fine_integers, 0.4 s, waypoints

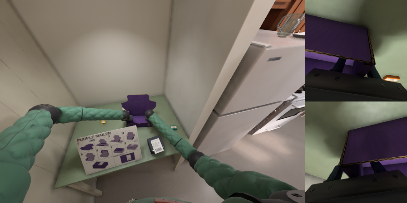R 843 -49 25, 41 -10 -91, 4 100 -9, 70. L 853 193 24, 42 -3 -91, 6 100 -1, 53. Base. Head -5 41. Camera 147 -5 913, 74 -6 -67, -8 -100 0
84311,-4946,2472,333,27164,-1339,6954,85327,19271,2415,729,27084,-240,5258,0,0,0,-795,7204

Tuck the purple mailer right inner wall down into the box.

82455,-5024,10734,197,28503,-104,6954,84213,19721,9320,806,28232,-201,6953,13,7,7,-786,7201
